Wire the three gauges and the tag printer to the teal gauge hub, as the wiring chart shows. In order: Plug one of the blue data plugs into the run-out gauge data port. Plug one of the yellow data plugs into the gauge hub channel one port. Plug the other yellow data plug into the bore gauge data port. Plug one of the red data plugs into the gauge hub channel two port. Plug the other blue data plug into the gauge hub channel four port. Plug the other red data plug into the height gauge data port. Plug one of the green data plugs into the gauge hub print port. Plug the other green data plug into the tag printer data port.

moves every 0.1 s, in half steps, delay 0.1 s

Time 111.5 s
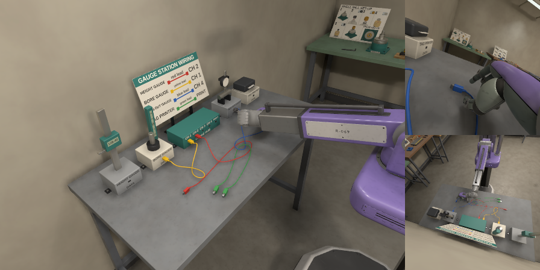C536 R565710559515586548577459549011t515530622i521580623m506531592r492525575l481528573e556672503

Rm499513514
Rm500515513
Rm500517511
Rm500518510
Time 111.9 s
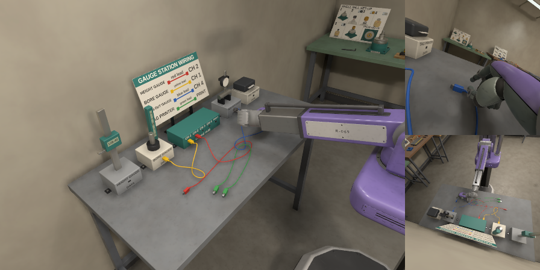C536 R565710559515586548577459549000t519554615i521585623m505545609r492525575l481528573e556672503

Rm500519509
Rm500520507
Rm499520505
Rm499518502
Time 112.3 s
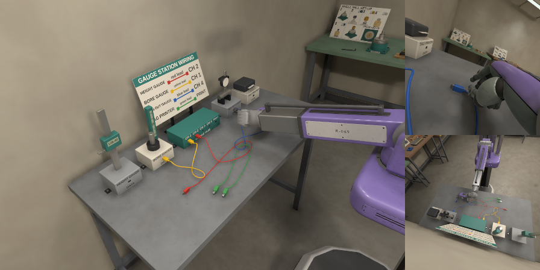C536 R565710559515586548577459549006t519556614i521585623m505569621r492525575l481528573e556672503

hold
Rm500506499
R501500503
R504508518499498502500
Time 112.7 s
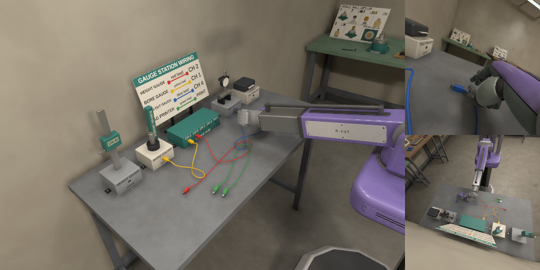C536 R565710559515586548577459549015t519556614i521585623m504587623r492525575l481528573e556672503

R506520534499496502500
R506532534
R504536523500498500500
R502534511
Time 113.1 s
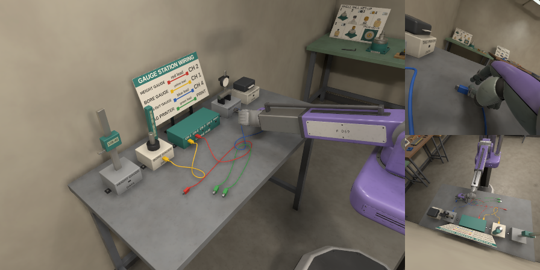C536 R565714564514587548577460550016t519556614i521585623m504588623r492525575l481528573e557675507

R503526503
R503512499
hold
hold
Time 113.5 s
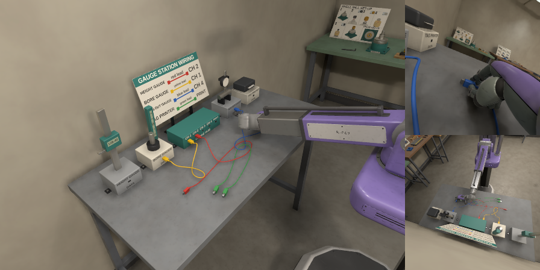C536 R565719566514587548576460551016t519556614i521585623m504588623r492525575l481528573e557680509

hold
Ri500492500m500485500
Ri500486500m500488502
Ri500485500m500488501
Ri500479498m500487500
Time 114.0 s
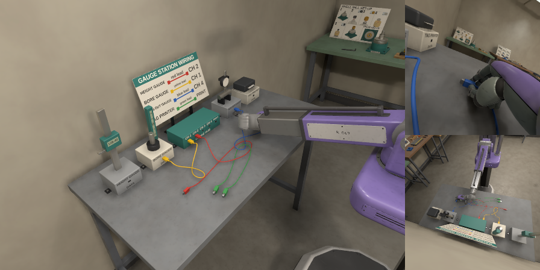C536 R565719565514587548576460551008t519556614i521579624m504577623r492525575l481528573e557680509

Rt499503499i500479497m500486499
Rt500506496i500481496m500485498
R499506502499498502500t500511493m500483496
Rt502516490i499484497m500484496
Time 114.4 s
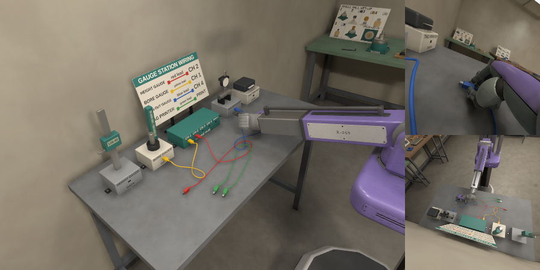C536 R566718565514586548576459550005t518551617i522571623m504572625r492525575l481528573e557679508

Rt503520487
hold
hold
hold
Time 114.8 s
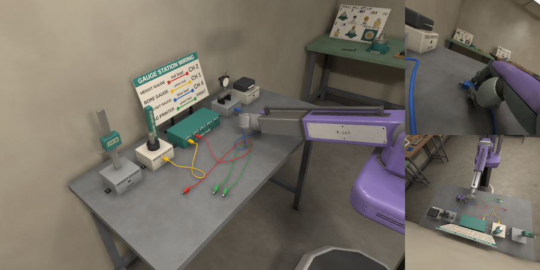C536 R566718565514586549576459551004t517553615i522572624m504571625r492525575l481528573e557679508

R500482500501500503500
R502458494502500507500
R497430480496502518500t501505498
R493420461482502530500t500508496m501490497
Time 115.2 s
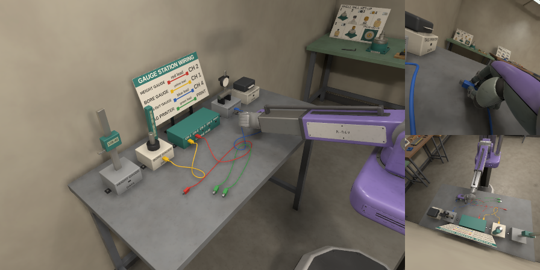C536 R565715565513586549576460551002t519553616i522572624m503567625r492525575l481528573e558676508

R487432455471502538500t499512493m501490497
R483454453461500541500t499518488m500490497
R475468452456498543500t499522484m500489497
R469476452456496543500t499526480m500488496
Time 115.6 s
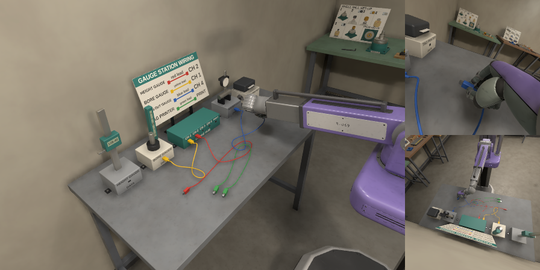C536 R562702556492594533583489554002t519550617i522570624m503565625r492525575l481528573e563655505

R462482454456494543500
R457488456456490543500
R453492461456490543500
R447496465458488544500
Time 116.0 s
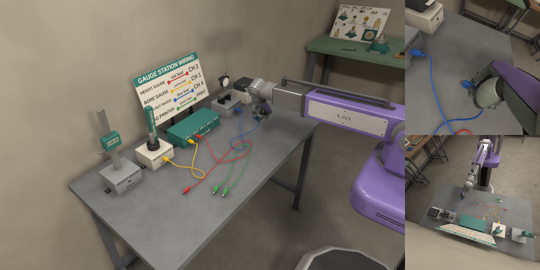C536 R553698545462593502578531554001t518553615i521572624m502565625r492525575l481528573e569642508

R440500471457488546500
R438504477459488547500
R435510484459488547500
R433514490459488547500
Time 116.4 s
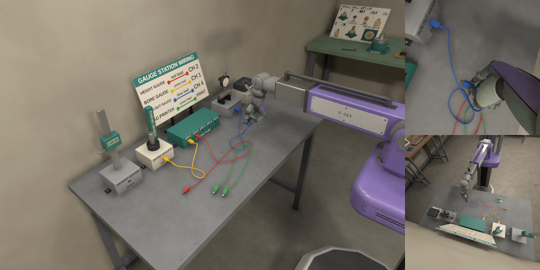C536 R540697538437573474559567545001t518553615i521572624m502566625r492525575l481528573e573641516

R432518498460490549500
R432520504463492548500
R430526514467494541500
R432530521475494531500
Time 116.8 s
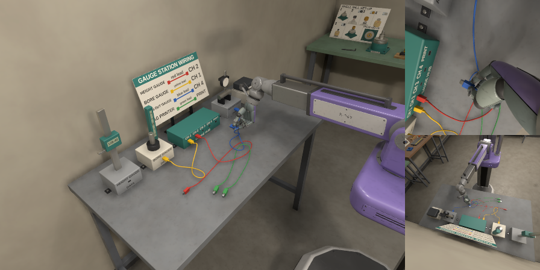C536 R525699535421539453530592526001t518553615i521572624m502566625r492525575l481528573e573651528

R447528523485496518500
R464522521493498508500
R482512513
hold
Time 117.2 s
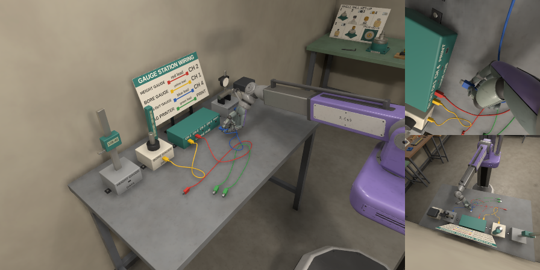C536 R513704539418521447515598515001t518553615i521572624m502566625r492525575l481528573e567662539

hold
R503500499
hold
hold
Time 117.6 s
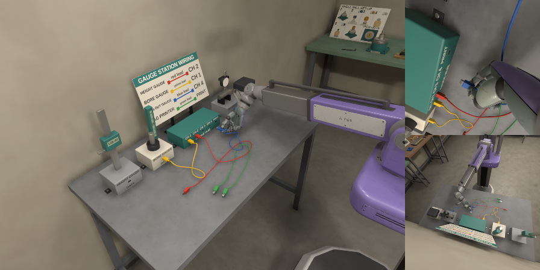C536 R512705540418521447515598515001t518553615i521572624m502566625r492525575l481528573e566662539

R490502509499502504500
R480506520497502507500
R473510526496502509500
R470510527496504511500
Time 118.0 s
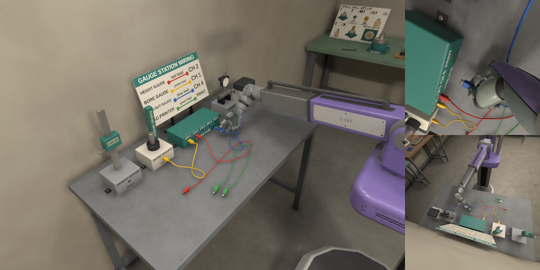C536 R509706543417517447512598514001t518553615i521572624m502566625r492525575l481528573e565664541

R476508523496504509500
R484506515497502507500
R493502508
hold
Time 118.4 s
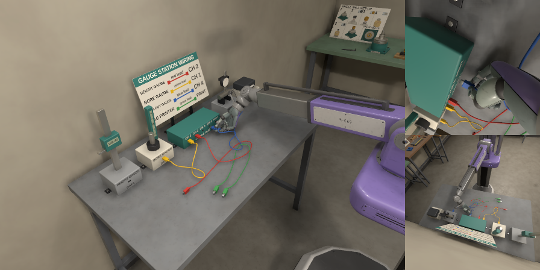C536 R504708547415511448506599511001t518553615i521572624m502566625r492525575l481528573e562669546

hold
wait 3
R501496498
hold
hold
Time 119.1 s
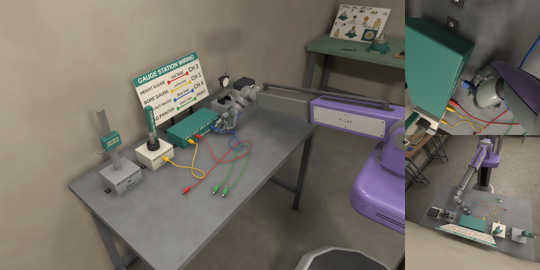C536 R504708547415511448506599511001t518553615i521572624m502566625r492525575l481528573e562669547

hold
R500498500502500501500
R499498502
R497498503
R496498505
R494496504
